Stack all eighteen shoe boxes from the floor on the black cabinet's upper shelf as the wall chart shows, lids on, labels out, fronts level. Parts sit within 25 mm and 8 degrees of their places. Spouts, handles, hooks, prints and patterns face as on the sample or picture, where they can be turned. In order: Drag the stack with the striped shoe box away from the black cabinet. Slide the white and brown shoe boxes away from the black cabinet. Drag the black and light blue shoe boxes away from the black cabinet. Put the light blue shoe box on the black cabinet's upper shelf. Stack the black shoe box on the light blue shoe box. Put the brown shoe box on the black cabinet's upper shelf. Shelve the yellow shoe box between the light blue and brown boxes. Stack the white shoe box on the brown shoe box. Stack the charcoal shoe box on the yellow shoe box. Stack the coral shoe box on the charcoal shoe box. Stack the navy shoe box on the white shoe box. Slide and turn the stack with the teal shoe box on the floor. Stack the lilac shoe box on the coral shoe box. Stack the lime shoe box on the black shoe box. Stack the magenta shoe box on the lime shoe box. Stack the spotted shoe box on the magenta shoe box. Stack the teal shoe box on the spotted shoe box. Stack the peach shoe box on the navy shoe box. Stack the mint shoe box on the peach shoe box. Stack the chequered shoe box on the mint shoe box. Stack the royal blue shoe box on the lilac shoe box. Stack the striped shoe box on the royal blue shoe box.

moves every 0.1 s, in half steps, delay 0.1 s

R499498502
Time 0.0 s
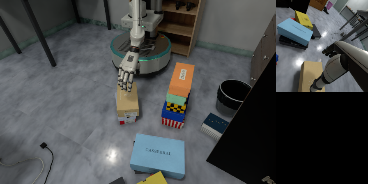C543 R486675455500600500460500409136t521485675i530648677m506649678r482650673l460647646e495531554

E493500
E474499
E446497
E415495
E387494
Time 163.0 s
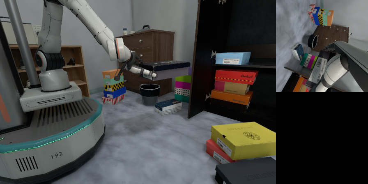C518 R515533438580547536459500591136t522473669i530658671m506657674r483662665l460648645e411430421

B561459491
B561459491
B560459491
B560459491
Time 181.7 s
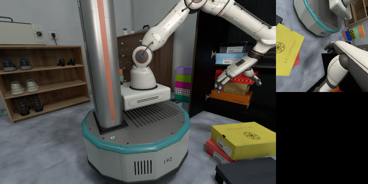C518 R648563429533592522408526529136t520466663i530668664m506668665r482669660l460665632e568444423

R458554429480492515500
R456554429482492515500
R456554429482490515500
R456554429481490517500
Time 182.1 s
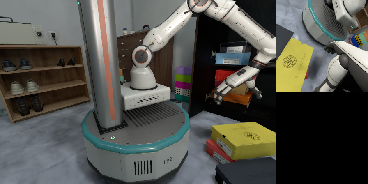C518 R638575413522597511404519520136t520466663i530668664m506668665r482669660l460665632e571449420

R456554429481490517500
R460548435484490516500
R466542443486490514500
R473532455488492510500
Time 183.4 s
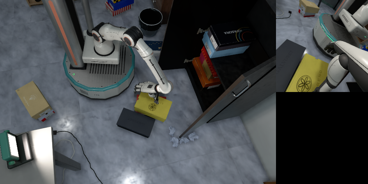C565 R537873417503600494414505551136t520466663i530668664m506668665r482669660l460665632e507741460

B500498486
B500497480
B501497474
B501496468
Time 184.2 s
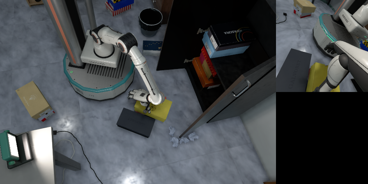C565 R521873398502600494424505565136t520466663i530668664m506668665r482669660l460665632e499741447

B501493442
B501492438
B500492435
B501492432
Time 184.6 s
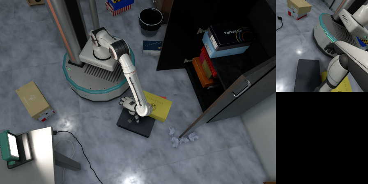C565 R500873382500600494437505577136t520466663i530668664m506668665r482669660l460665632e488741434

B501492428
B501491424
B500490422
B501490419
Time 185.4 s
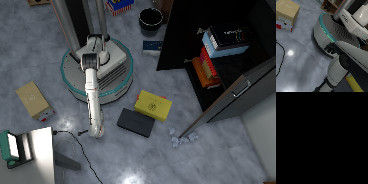C565 R435873358497600494479505598136t520466663i530668664m506668665r482669660l460665632e448741410

B501490415
B501490415
B501490414
B501490417
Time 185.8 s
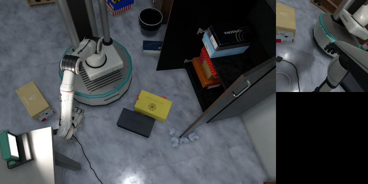C565 R396873358496600495505505600136t520466663i530668664m506668665r483669660l460665632e422741406

B501490417
B501490420
B500490421
B500491425
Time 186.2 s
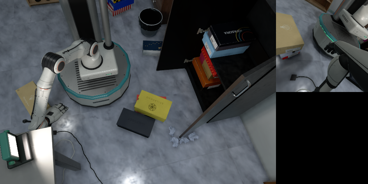C565 R360873368495600496530505595136t520466663i530668664m506668665r482669660l460665632e397741408

B501492428
B501492430
B501492434
B501492437
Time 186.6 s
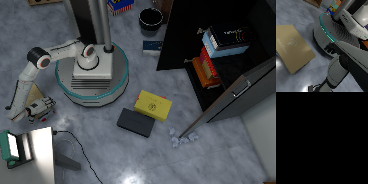C565 R332873384494600497549505587136t520466663i530668664m506668665r482669660l460665632e376741415

B501493442
B500494448
B500494451
B501495456
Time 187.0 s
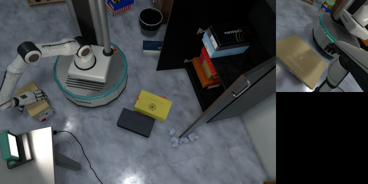C565 R312873401494600498564505577136t520466663i530668664m506668665r482669660l460665632e360741424

B501496462
B500496467
B500496472
B500497479
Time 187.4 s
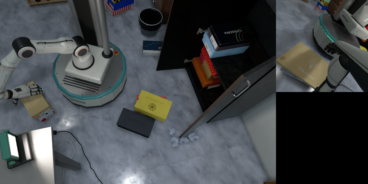C565 R301873414494600499572505569136t520466663i530668664m506668665r483669660l460665632e351741431

B501498484
B500499490
hold
hold
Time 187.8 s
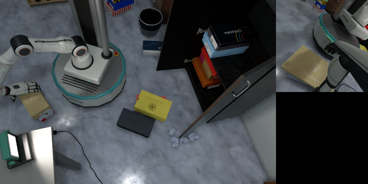C565 R297873419494600499575505566136t520466663i530668664m506668665r482669660l460665632e347741435

hold
R503506500
R503516500
R503530500499500501500
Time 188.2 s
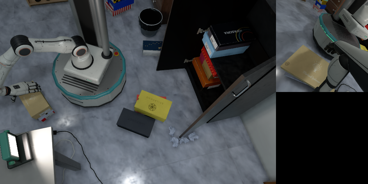C565 R297874419494600499575505566136t520466663i530668664m506668665r482669660l460665632e347741435

R501538499
R503544500
R501542501
R500534500
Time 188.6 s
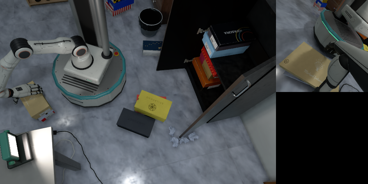C565 R298883419493600499575506566136t520466663i530668664m506668665r482669660l460665632e345746433

R500524500
R500510500
R501502501
hold
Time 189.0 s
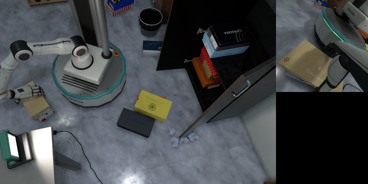C565 R298888419493600499575506566136t520466663i530668664m506668665r482669660l460665632e343750432

hold
hold
R504500502
R507502504
R510504505
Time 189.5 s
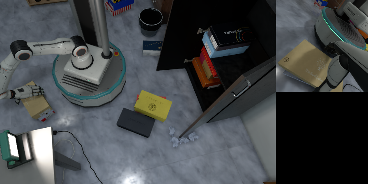C565 R298888419493600499575506566136t520466663i530668664m506668665r482669660l460665632e343749432

R508504506
R506506503
R501508501
R500510500
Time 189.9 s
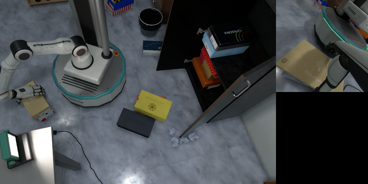C565 R299890420493600499575506566136t520466663i530668664m506668665r482669660l460665632e343749432

R500510500
R500510500
R500510500
R500510500
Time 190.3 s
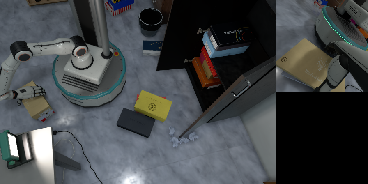C565 R299892420493600499575506566136t520466663i530668664m506668665r482669660l460665632e342751432

R500508500
R500510500
R500510500
R501510501
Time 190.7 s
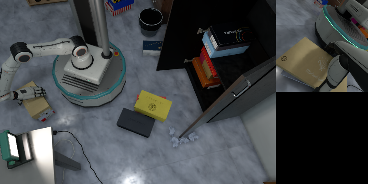C565 R299895420493600499575506566136t520466663i530668664m506668665r482669660l460665632e342753431

R501508501
R501508501
R500510500
R500510500
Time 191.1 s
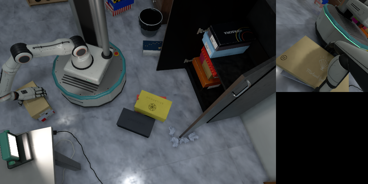C565 R299897420493600499575506566136t520466663i530668664m506668665r482669660l460665632e341754431

R500508500
R500508500
R500510500
hold
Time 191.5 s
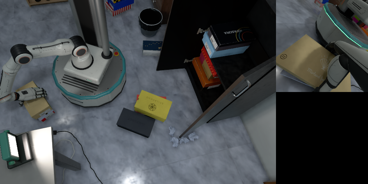C565 R299900420493600499575506566136t520466663i530668664m506668665r482669660l460665632e340756431

hold
hold
Rt502504503i500495504m500496504r500494504l500494505
Rt502505504
Rt501504503i500495504m500495504r500494504l500495504
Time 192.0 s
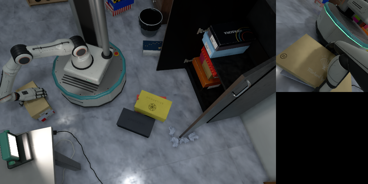C565 R299900420493600499575506566136t521466664i530667665m506667666r483668661l460664634e340757431

Ri500495504m500494504r500495504l500496503
Ri500495504m500494504r500496503l500496503
Rt500502501i500499500m500495504r500495503l500496503
Rt500503502m500495503r500495503l500496503
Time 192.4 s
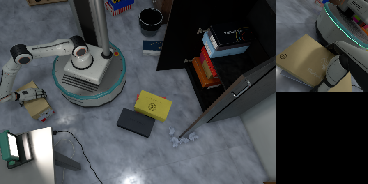C565 R300900420493600499575506566136t522471667i530662670m506660672r483660667l460657639e340757431

Rt500504503m500494503r500495503l500495504
Rt500504502m500494503r500496503l500495504
Rt500501500m500498501r500495503l500498501
Rt500506502i500498501r500499500l500498501
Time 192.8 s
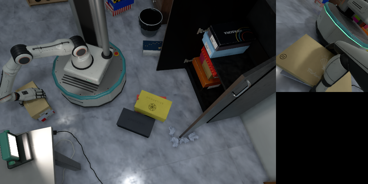C565 R299900420493600499575506566136t521473669i530661669m506654676r483654671l460652643e340757431

R500500500t500510503i500496502m500498499
Rt500513504i500494502m500497500
Rt499510502m500495500r500498501l500499501
Rt498508502r500497501
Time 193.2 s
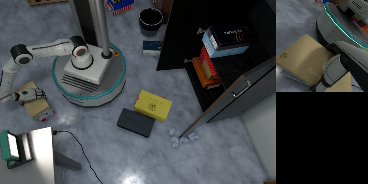C565 R299900419493600499574506567136t523478671i530660669m506655675r483654670l460652642e340757430

Rm500494501l501499501
Rr500496501l501496502
hold
Rt497507501
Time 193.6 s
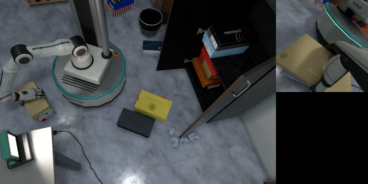C565 R299900420493600498574506566136t523478671i530660669m506655675r483653671l460652642e340757431

R503500497499500501500
R507500493499498501500t495507501l500498501
R513500485500496503500
R521498475500492503500t493506501
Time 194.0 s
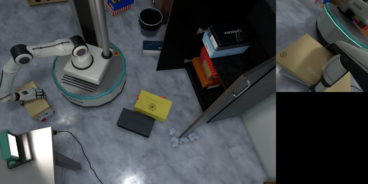C565 R300900419494600498573506568136t525479671i530659669m506654675r483652671l461651643e340756430

R525498468500490503500
R528500465500490503500t492506501
R529500464500488503500
R529500464500488503500
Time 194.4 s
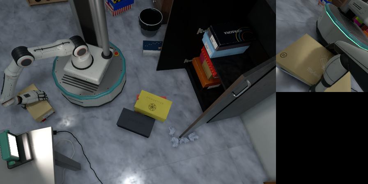C565 R306900412494600498568506573136t524478671i530659669m506654675r483652671l461651643e344756426

R529500464500488503500
R528500465499488501500t491506501i501496502m501495501r501497501
R528500465499488501500
R526500467500490503500
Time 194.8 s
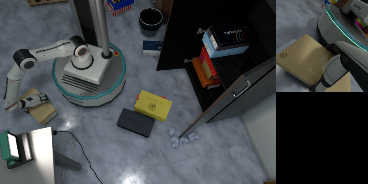C565 R312900405495600497561505579136t522478671i530659670m506654675r483652671l461651643e348755421

R525500471500492503500
R519500476499492501500
R512502486
hold
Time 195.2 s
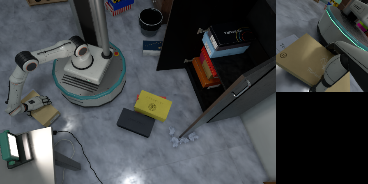C565 R316900399495600497556505583136t521478671i531659670m507654675r484653671l461651643e352755417

Rt495506501m499495501r500496501
hold
hold
R500498500500500500500
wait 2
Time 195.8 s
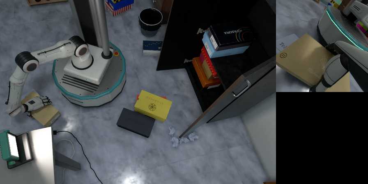C565 R317900399496600498555504583136t521477671i531659670m506654675r483652671l461650644e352755417

Rt496506502i500496502l499501500
R500498500500500500500
hold
hold
hold
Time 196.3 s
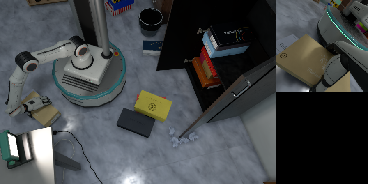C565 R317900399496600497555504583136t521477671i531659670m506654675r483652671l460651643e352755417

Rt498505501i500497501m500496500r500497501l499502499
Rt499502500i500499500m500499500r500499500l500501500
Rt500499500i500501500m500501500r500501500
Rt500498499i500501499m500501499r500501499l501500500
Rt500498499i500502499m500502499r500502499l500502498
Rt499498498i500502498m500502498r500502498
Rt499495496i500506495m500507495r500507495l501503498
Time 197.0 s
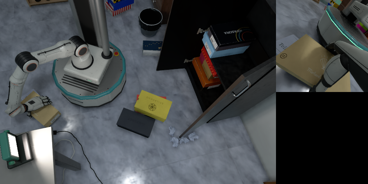C565 R317899399496600498555504583136t522474670i531662669m506656674r483655670l461652643e352755417

Rt499491494i500509493m500512491r500508493l499517486
Rt500492496i499506496m500510493r500510493l499519483
Rt499496497i499501499r500509494l499510491
Rt501499499i499498502l499502499
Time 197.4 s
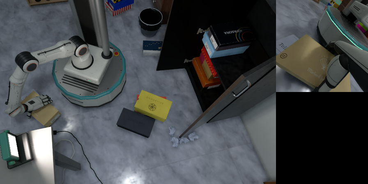C565 R317899399496600498555504583136t521465664i530670662m506668666r483665662l460666632e352755417

R500496500498500504500
R500492500i500499501
R500478500
R499464501499500501500
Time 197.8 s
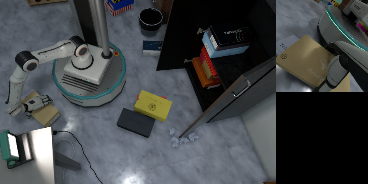C565 R317898399494600497555506583136t521465663i530668664m506668665r483669660l460666631e353754417

R499454501l500500501
R501450501
R500454500
R500462500
